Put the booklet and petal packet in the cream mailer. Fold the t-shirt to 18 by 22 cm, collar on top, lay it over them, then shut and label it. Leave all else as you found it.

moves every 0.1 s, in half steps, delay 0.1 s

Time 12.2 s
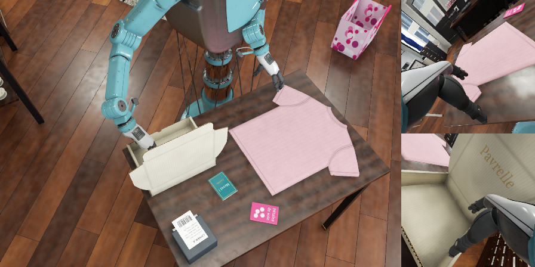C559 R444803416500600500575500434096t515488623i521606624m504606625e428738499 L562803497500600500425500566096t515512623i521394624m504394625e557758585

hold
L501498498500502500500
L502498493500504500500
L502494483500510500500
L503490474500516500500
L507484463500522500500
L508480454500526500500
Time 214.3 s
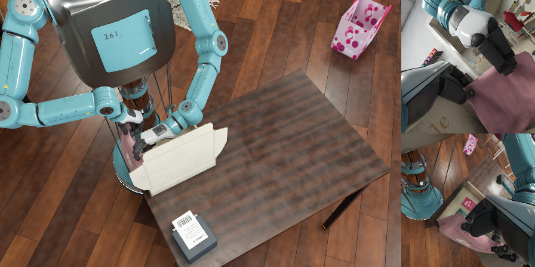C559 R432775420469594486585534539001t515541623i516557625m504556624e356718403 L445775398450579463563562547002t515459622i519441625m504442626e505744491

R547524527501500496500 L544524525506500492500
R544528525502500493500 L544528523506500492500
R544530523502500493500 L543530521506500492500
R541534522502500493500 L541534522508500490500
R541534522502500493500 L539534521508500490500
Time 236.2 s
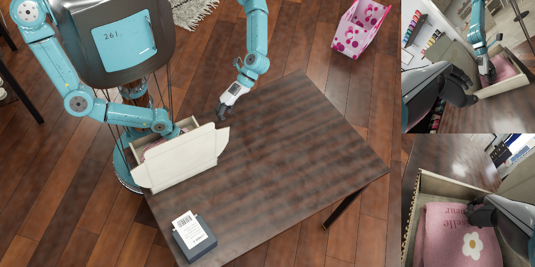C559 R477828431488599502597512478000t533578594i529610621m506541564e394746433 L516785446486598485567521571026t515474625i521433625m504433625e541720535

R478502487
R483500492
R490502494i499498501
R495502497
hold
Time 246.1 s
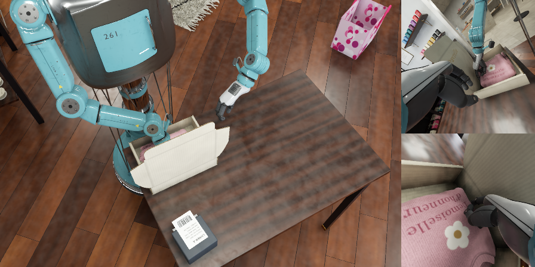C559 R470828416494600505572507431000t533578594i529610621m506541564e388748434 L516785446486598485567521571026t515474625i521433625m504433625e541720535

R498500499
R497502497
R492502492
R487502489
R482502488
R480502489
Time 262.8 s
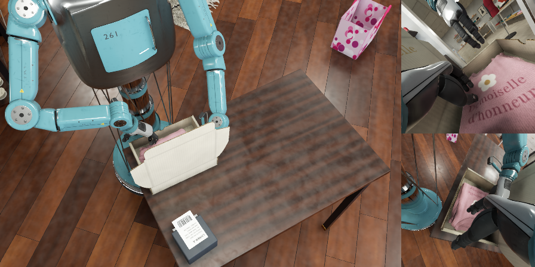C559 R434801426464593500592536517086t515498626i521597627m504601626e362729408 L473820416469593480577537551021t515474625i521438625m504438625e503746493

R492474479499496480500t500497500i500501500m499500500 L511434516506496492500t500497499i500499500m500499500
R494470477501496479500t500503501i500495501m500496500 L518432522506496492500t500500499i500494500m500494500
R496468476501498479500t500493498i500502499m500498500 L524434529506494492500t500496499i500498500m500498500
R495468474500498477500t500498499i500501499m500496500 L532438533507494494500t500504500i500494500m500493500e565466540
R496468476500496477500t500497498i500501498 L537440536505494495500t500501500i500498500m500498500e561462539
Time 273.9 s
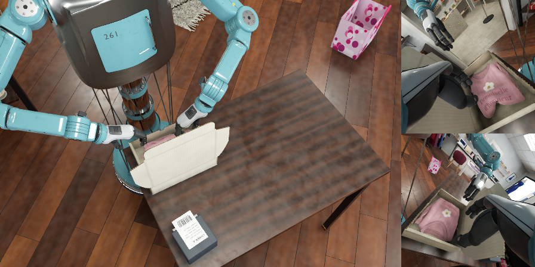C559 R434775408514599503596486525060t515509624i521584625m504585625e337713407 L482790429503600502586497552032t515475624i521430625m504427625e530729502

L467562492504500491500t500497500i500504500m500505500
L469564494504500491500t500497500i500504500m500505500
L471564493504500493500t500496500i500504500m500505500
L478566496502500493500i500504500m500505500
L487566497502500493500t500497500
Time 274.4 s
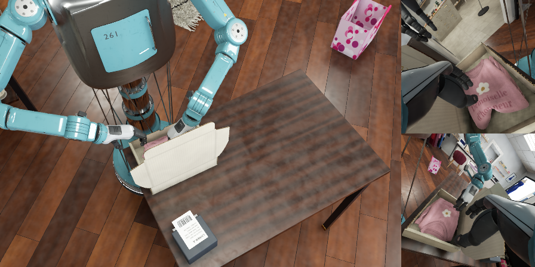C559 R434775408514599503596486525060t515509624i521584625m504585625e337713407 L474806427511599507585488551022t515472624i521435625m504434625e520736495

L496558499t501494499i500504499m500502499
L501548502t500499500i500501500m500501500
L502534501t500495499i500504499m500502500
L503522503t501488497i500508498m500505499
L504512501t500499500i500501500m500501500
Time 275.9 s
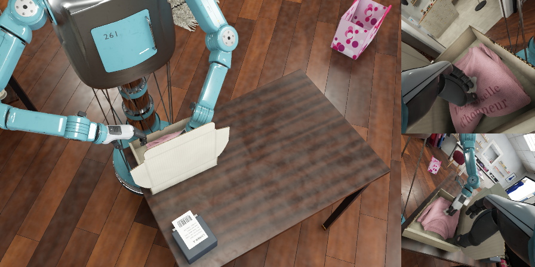C559 R434775408514599503596486525060t515509624i521584625m504585625e337713407 L478825429513599507585485551015t515468624i521438625m504438625e514741495

L518510512t500501501i500499500
L515510510t500501500
L510510508m500499501
L508510506
hold
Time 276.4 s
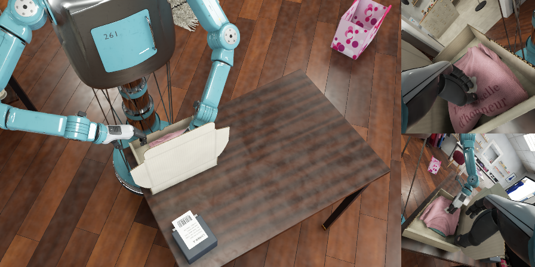C559 R434775408514599503596486525060t515509624i521584625m504585625e337713407 L481825431513599507585486551015t515469624i521438625m504439625e515741497

Li500498501
Lm500497502
hold
L501504504i501497501
L501496502i501496501m500496502
L499480502
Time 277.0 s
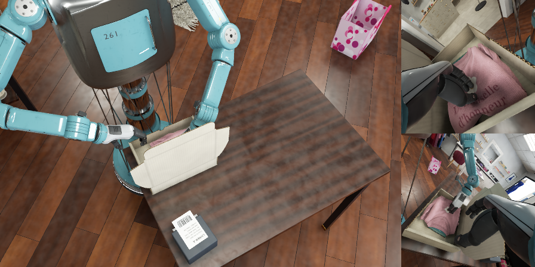C559 R434775408514599503596486525060t515509624i521584625m504585625e337713407 L482825431513599507585485551015t515469624i521439625m504439625e516741497

L498460501
L499448498501500502500i500499500m500499500
L501444498497498505500i499502500m500501499
L508444500492496510500t500499501m500502499
L517446502488494518500t500499500m500502499
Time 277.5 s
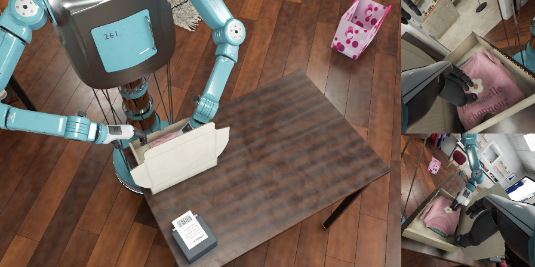C559 R434775408514599503596486525060t515509624i521584625m504585625e337713407 L482815431512599507585486551018t515469624i522436626m504436626e521738500

L526450503487492520500i500503499m500502499e538480539
L533454506487492520500i500501500
L537456507489494520500
L539460506489494520500
L536468505490494517500
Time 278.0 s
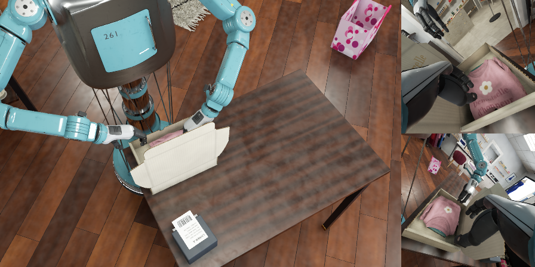C559 R434775408514599503596486525060t515509624i521584625m504585625e337713407 L488802432495600496582506557015t515468624i521438626m504438625e530733510

L528480505493496512500
L518490504495498505500
hold
hold
hold
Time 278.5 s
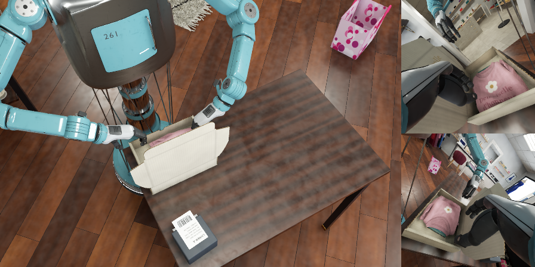C559 R434775408514599503596486525060t515509624i521584625m504585625e337713407 L494797432487599489579517559015t515468624i521438626m504438625e533731516

L495502497t500501500i500499499m500499500
L490506494502502499500t500503500i500497499m500497500
L482512488503504497500t500505500i500494499m500494500
L474516482504506493500t500503500i500497500m500497500
L469522479506506490500t500507500i500493500m500493500
L468526480508506490500t500503500i500497500m500497500
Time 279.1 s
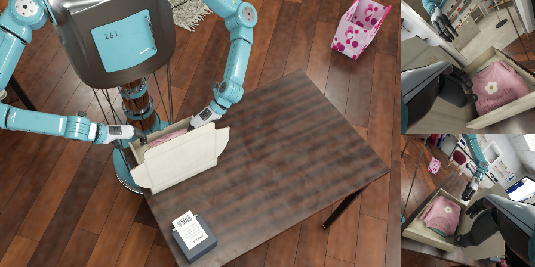C559 R434775408514599503596486525060t515509624i521584625m504585625e337713407 L491799430489599492581514557023t515472624i521434625m504434625e531733512

L470530481508506490500t500508500i500492500m500492500
L474532482508508490500t500503500i500498500m500498500
L477532484506508492500t500508500i500493500m500493500
L479534485506506492500t500503500i500498500m500498500
L482538488t500508500i500493500m500493500
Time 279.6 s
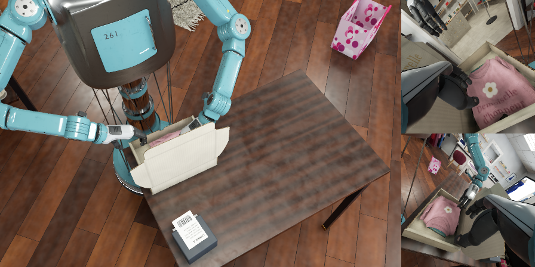C559 R434775408514599503596486525060t515509624i521584625m504585625e337713407 L483807425497600499585503552037t515479624i521427625m504427625e524735501

L487540489t500502500i500498500m500498500
L490542492t500507500i500493500m500493500
L493542496t500509500i500491500m500492500
L497540497t500508500m500492500
L499534498
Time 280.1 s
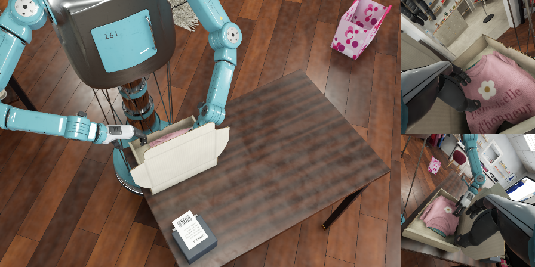C559 R434775408514599503596486525060t515509624i521584625m504585625e337713407 L480818423499600501586501551054t515488624i521418625m504418625e516739495

L500524500
L500516500
L500508500
hold
hold
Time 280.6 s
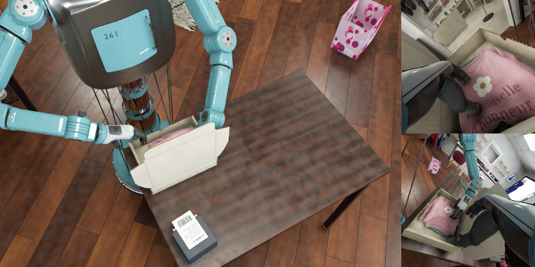C559 R434775408514599503596486525060t515509624i521584625m504585625e337713407 L480823423499600500586501551064t515492624i521414625m504414625e512741493

hold
L500502500
L500504500
L500506500
L500506500
L500504500
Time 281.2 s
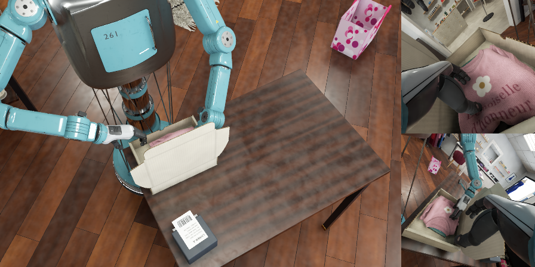C559 R434775408514599503596486525060t515509624i521584625m504585625e337713407 L480824423499600500586501551064t515492624i521414625m504414625e511741493

L500504500
L500504500
L500504500
L500504500t501501500
hold
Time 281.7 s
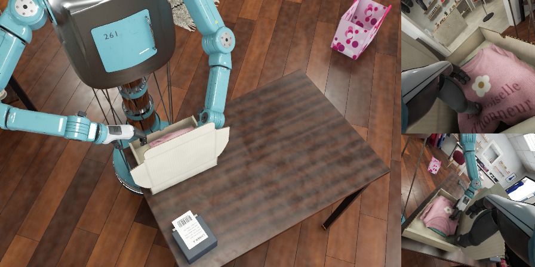C559 R434775408514599503596486525060t515509624i521584625m504585625e337713407 L480825423499600500586501551064t515492624i521414625m504414625e511741493

Lm500500501
Li500500501
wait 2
L498504501t500500501
L498504499
L495504497
L493504496i500498500
L490504494t500493500i500503500m500503500
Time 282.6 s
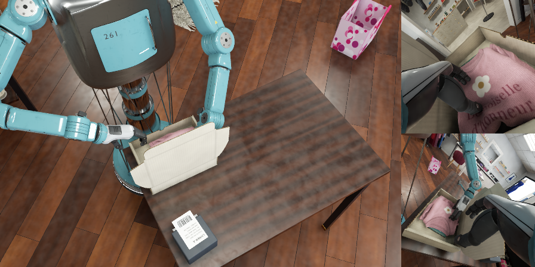C559 R434775408514599503596486525060t515509624i521584625m504585625e337713407 L479825422499600500586501551064t515494625i521414626m504415626e510742493

L490502492t501484499i500509499m500505499
L490502492t501474497i500515499m500507499
L492504494t501479497m500508499
L492504494t501488498i500509499m500509500
L492504492t500496499i500506499m500508500
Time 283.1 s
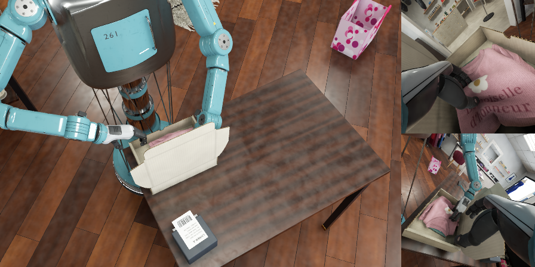C559 R434775408514599503596486525060t515509624i521584625m504585625e337713407 L477825421499600500586501551036t515475624i521425625m504423624e508742491

L494504491t500499500
L494504491t500501500i500501500m500504500
L494504491
L495502491t500501501m500501501
Li500499501
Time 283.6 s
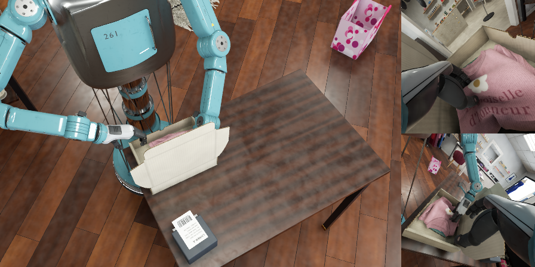C559 R434775408514599503596486525060t515509624i521584625m504585625e337713407 L476825419499600500586500551031t516476624i521430624m504431624e506741488

L499504496
Lt499499500m500501500
hold
hold
L498504499
L495504497t499500500i500499500m500499500
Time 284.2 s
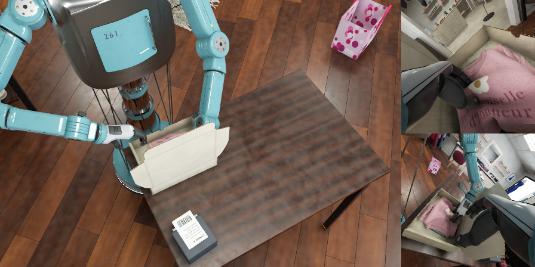C559 R434775408514599503596486525060t515509624i521584625m504585625e337713407 L475825418499600500586500551032t515478624i521430625m504431625e505741488

L493504498t500504500i500495500m500494500
L493504496t500502500i500497500m500495500
L493504496t500507500i500491500m500490500
L493504498t500503500i500496500m500494501
L493504498t500508500i500490500m500489501
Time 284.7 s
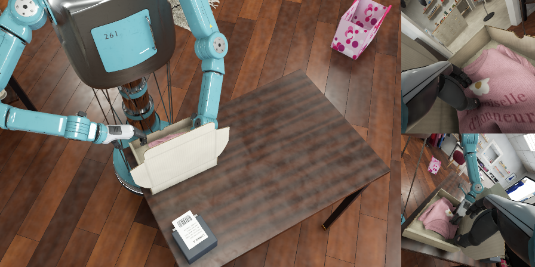C559 R434775408514599503596486525060t515509624i521584625m504585625e337713407 L474825417499600500586500551043t515483624i521424625m504425625e504741486

L493504498t500504500i500495500m500494501
L495504497t501510500i500489500m500489500
L495504497t501506500i500494500m500493500
L493502498t501511499i500490499m500488499
L493504498i500494499m500493499
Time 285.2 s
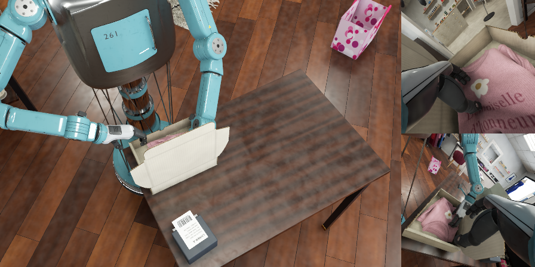C559 R434775408514599503596486525060t515509624i521584625m504585625e337713407 L472825416499600500586500551062t515491624i521413625m504414625e503741486

Lt501511499i500492499m500491499
L498502499i500496500
Li500501500m500496500
Lt501500501i500505501
Lt501486501i500510501m500505501
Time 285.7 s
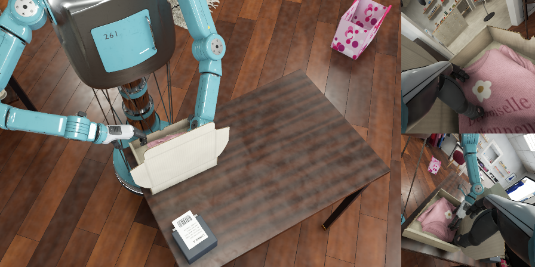C559 R434775408514599503596486525060t515509624i521584625m504585625e337713407 L471825415499600500586500551080t515501623i521407625m504404624e502741485

Lt501474500i500516501m500510501
Lt502466497i499520499m500513500
L501500502t501477498i500514499m500511500
L501494502t501488498i500509498m500510499
L500482500t500499500i500503500
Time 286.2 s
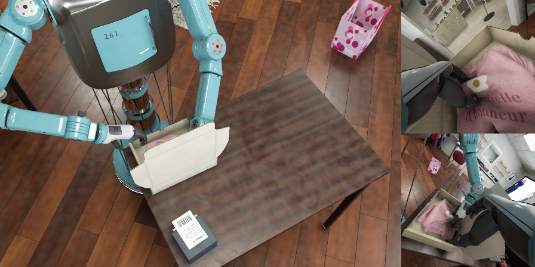C559 R434775408514599503596486525060t515509624i521584625m504585625e337713407 L471825415499600500586500551033t516471623i521427625m504418625e502741485

L499464498t499510501i500495500m500499500
L500452500t499513502i500493501m500499501
L503448503499498502500t499520502i500486501m500493501
L510448508497498503500t500508501i500495501m500500501
L523450516497496505500t500509500i500493500m500496500
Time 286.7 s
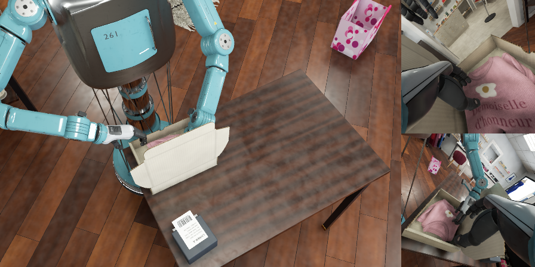C559 R434775408514599503596486525060t515509624i521584625m504585625e337713407 L472814416499600499585501552053t515486625i521419626m504418625e510739489

L535454524496494507500t500502500i500499500m500499500
L544458534496494507500t500503500i500498500m500498500
L552460538496494507500t500498500i500502500m500502500e555482556
L557462541496494507500e553478558
L559462540496494507500t500495500i500504500m500505500
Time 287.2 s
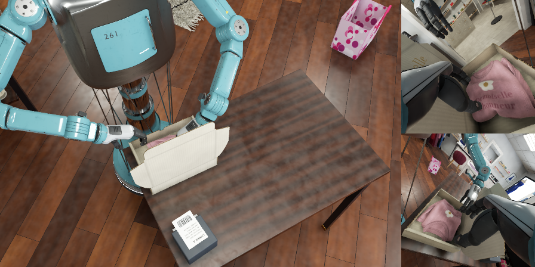C559 R434775408514599503596486525060t515509624i521584625m504585625e337713407 L482802423494600495582508556058t515489625i521417626m504417625e523736501

L555462541496494507500t500497500i500502500m500501500
L552462538496494507500t500489499i500507499m500504499
L547460535497492505500t500497500i500504500m500504500
L542462532497492505500t500496500i500505500m500505500
L535466528499492504500t500497500i500504500m500504500
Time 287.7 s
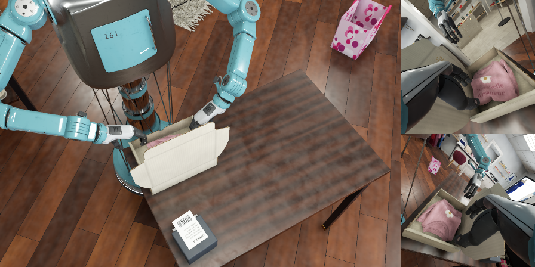C559 R434775408514599503596486525060t515509624i521584625m504585625e337713407 L496792433489599490578515561044t515481624i521423625m504422625e534730516

L528474519499494502500i500505500m500505500
L518484514t500496500i500505500m500505500
L510492508501498502500t500496500i500504500m500505500
Lt500494499i500504499m500502499
L502500499500500500500t501485497i500510498m500504499
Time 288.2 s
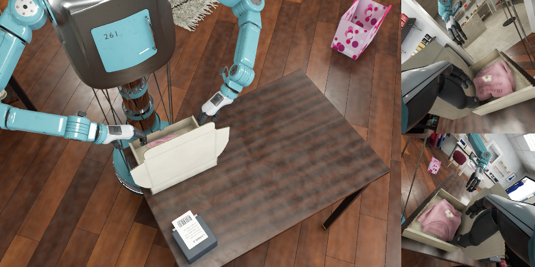C559 R434775408514599503596486525060t515509624i521584625m504585625e337713407 L501787437487599489575517564032t515477625i521430625m504429625e538726524

L500500500t500499500i500501500m500501500
Lt500494499i500504500m500503500
Rt503502500i500503500 Lt499507501i500495501m500499501
Rt527516499i501512499m500508501
Rt550540488i503536490m500531500
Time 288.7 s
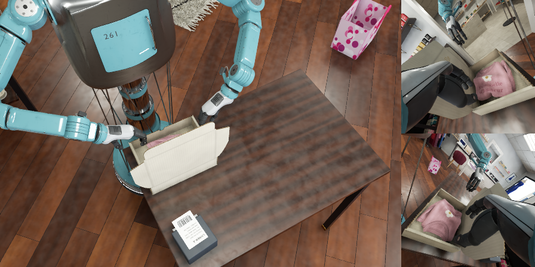C559 R434775408514599503596486525060t517510625i521586625m504585625e337713407 L501787437487599489575517564024t515471624i521433625m504432625e538726524

Rt552562470i504546481m500554489 Lt500503501
Rt525573456i504540478m500557478
Rt493562458m500533482
Rt483537475i502510492m500512490
Rt485515491i501505495m500504495
